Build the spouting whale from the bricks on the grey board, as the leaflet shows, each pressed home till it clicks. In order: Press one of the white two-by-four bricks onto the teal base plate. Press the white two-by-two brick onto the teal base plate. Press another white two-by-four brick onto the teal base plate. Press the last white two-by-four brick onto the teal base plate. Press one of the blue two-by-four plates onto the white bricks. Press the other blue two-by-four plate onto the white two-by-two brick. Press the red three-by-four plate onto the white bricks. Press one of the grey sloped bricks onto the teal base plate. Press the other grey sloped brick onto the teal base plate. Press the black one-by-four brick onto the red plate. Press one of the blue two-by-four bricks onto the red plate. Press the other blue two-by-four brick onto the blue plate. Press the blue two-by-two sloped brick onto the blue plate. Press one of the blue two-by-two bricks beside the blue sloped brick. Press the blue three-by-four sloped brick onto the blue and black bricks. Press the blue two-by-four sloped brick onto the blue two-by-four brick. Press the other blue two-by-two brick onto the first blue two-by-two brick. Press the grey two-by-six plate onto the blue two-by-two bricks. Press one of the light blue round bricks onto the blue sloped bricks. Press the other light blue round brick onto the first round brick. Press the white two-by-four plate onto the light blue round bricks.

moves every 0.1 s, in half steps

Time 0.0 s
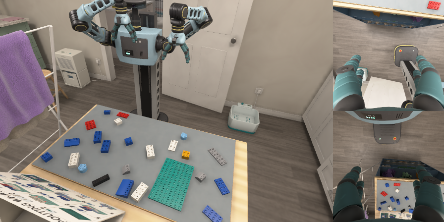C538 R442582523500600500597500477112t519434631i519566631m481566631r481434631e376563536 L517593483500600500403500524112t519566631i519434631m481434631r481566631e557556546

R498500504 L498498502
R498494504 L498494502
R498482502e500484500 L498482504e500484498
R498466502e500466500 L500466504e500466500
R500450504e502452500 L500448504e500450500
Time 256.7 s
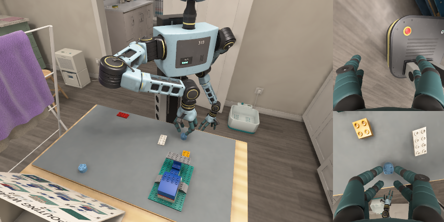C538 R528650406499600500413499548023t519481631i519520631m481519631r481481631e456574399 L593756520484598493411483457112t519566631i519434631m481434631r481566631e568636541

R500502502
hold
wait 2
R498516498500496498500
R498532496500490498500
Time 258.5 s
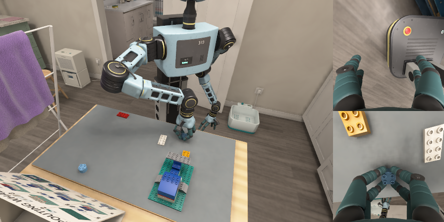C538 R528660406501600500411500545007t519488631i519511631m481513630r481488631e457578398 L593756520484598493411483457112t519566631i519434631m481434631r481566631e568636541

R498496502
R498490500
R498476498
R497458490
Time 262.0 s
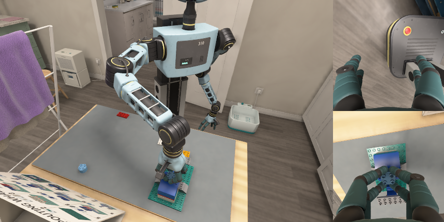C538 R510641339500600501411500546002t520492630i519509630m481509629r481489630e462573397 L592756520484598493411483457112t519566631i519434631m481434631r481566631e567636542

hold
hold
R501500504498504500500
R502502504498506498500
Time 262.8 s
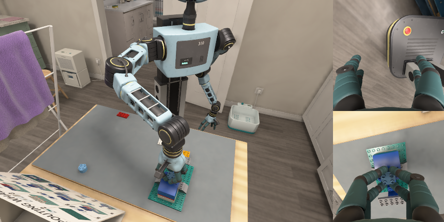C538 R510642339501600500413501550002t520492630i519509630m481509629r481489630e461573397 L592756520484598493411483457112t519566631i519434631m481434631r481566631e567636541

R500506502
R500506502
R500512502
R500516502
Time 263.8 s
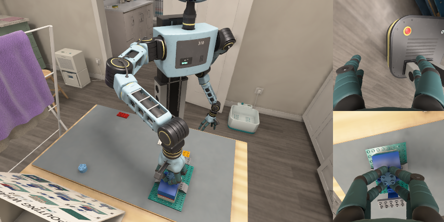C538 R510643339501600499413501549001t520492629i519509630m481509629r481490630e462574397 L593756520484598492411483457112t519566631i519434631m481434631r481566631e567636541

R500500502t499513493i500478488m500480489r500523488
R500498502t499507497i500485493m500486494r500516493
R502496502t499497501i500499499m500499500r500502499
Rt499490502i500509501m500509502r500492501
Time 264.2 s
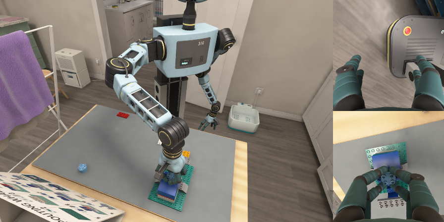C538 R510643339501600500413501549003t520491629i519510630m481510629r481489630e461574397 L592756520484598493411483457112t519566631i519434631m481434631r481566631e567636541

Rt499489502i500510501m500510502r500491501
Rt499490501i500511501m500511502r500491501
R500494502t499496501i500508501r500495501
R498476502i500502500m500502500r500499500
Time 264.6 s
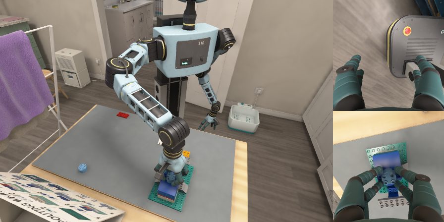C538 R510643339501600500413501549025t518480631i519521631m481520631r481481631e462574397 L593756520484598493411483457112t519566631i519434631m481434631r481566631e567636542

R493458505500502500500t500501500
R465446511500508500500m500499500
R430446517500516500500i500499500
R387466527500530500500
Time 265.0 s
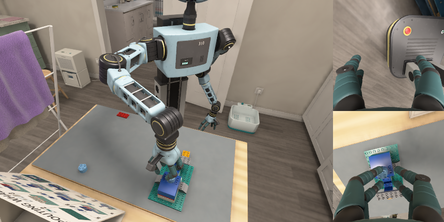C538 R503634340501600499416501555023t519481631i519520631m481520631r481481631e456571399 L593756520484598493411483457112t519566631i519434631m481434631r481566631e567636542

R359492532500542500500
R341512537502552502500
R337520537502558502500
R337520537502564502500
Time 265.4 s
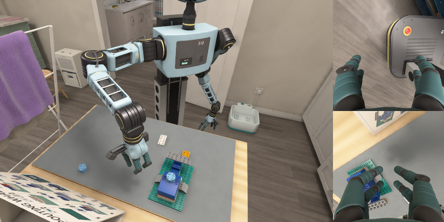C538 R476636346501600499437501577023t519481631i519520631m481519631r481481631e437572409 L592756520484598493411483457112t519566631i519434631m481434631r481566631e567636542

R339520537502566502500
R339520537502568502500
R339522537500566502500
R341522537500562502500
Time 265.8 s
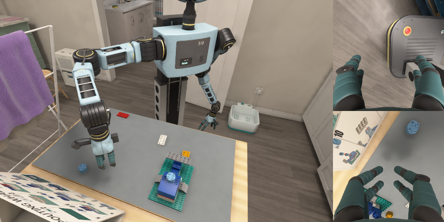C538 R449639352501600499472501596023t519481631i519520631m481519631r481481631e424576422 L592756520484598493411483457112t519566631i519434631m481434631r481566631e567636541

R347522536500556502500
R361522532500546502500
R381526528500536502500
R408532522500524502500
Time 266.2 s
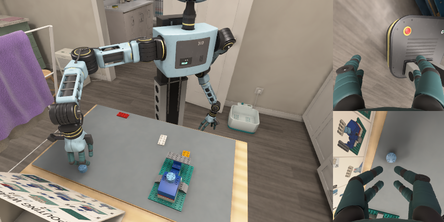C538 R427643356501600499496501600023t519481631i519520631m481519631r481481631e419578432 L592756520484598493411483457112t519566631i519434631m481434631r481566631e567636541

R436538516500516502500
R463536511
R483528506
R496516502
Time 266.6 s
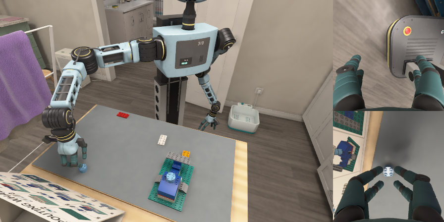C538 R418650358500600500503500600023t519481631i519520631m481519631r481481631e418578434 L592756520484598493411483457112t519566631i519434631m481434631r481566631e567636541

R500508502
hold
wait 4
R502498500
R504498499
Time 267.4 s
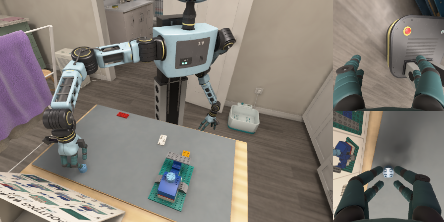C538 R418651358500600499503501600023t519481631i519520631m481519631r481481631e418578433 L592756520484598493411483457112t519566631i519434631m481434631r481566631e567636541

hold
hold
hold
R504506501
R508516501
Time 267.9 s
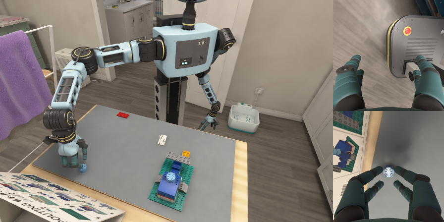C538 R419651358500600499503501600023t519481631i519520631m481519631r481481631e418578433 L592756520484598493411483457112t519566631i519434631m481434631r481566631e567636541

R510522499502498500500
R510524499
R506528499
R504530501
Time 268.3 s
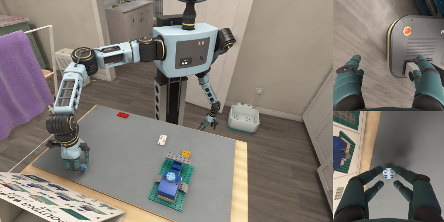C538 R420655358500600501502499600023t519481631i519520631m481519631r481481631e419579431 L592756520484598493411483457112t519566631i519434631m481434631r481566631e567636541

R502528502
R502522502t500505500i500496500m500495500r500504500
R502512502
R502506502t500505500i500496500m500495500r500504500
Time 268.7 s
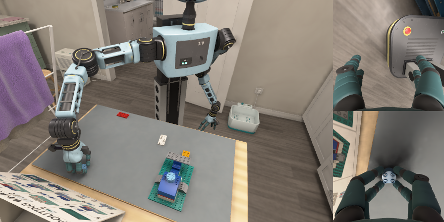C538 R420660358500600501502499600017t519485631i519517631m481516631r481484631e420579430 L592756520484598493411483457112t519566631i519434631m481434631r481566631e567636541

Rt500505500i500496500m500495500r500504500
Rt500505500i500496500m500495500r500504500
Rt500499500i500496500m500499500r500504500
Rt500499500i500501500r500504500
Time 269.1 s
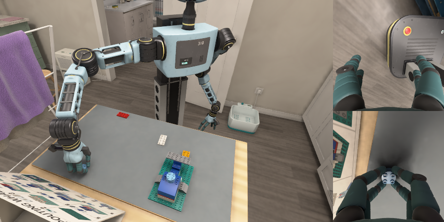C538 R420660358500600500502500600010t519488632i519514631m481513632r481487631e420579430 L592756520484598493411483457112t519566631i519434631m481434631r481566631e567636541

Rt500504499i500497499m500495498r500502499
Rt500508497i500492497m500490496r500506497
R500496502t500508497i500490496m500489496r500508496
R502490502
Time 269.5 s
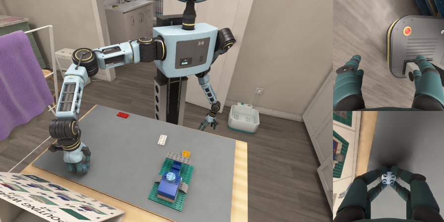C538 R420660358500600500502500600007t519490631i519512631m481511631r481489630e420579430 L592756520484598493411483457112t519566631i519434631m481434631r481566631e567636541

R506474501i500493497m500492497r500506498
R518458498500502500500
R551442489500504500500
R590436482500508500500
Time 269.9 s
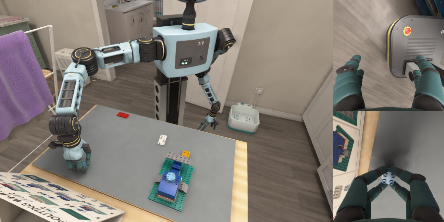C538 R423654357500600500503500600004t519490630i519511630m481510630r481491630e419578431 L592756520484598493411483457112t519566631i519434631m481434631r481566631e567636541

R626438474500510500500t499506498i500493498m500491497r500506498
R645444469500514500500t499507498i500492497m500490496r500508497
R655450468500516500500t499508497i500491496m500489495r500509496
R657454468500518500500i500491496m500488495
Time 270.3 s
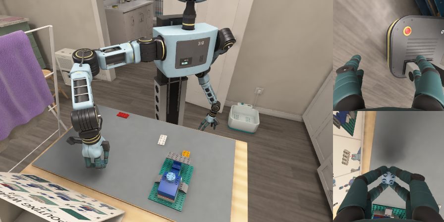C538 R446644352499600500511500599002t519491631i519509629m481509630r481493629e423577424 L592756520484598493411483457112t519566631i519434631m481434631r481566631e567636541

R657454470500520498500i500491496e559484430
R657454470500520498500t499508497e569480428
R655452470500520498500e577474427
R655452470500518500500
